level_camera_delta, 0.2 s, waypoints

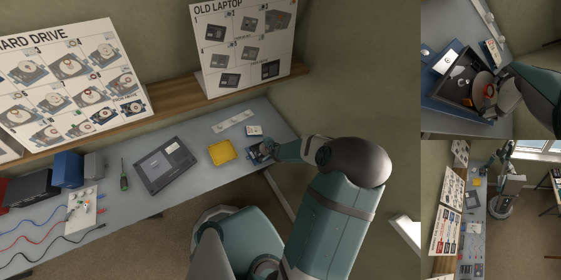R 350 774 352, 34 94 4, -12 0 99, 28, tips 16 17 106, 16 77 107, 6 44 74. Base. Head 68 62. Camera 801, 0 88 47, 100 0 0

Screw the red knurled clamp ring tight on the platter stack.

R500500500500499500501t500500500i500500500m500500500 B500500500 E500500
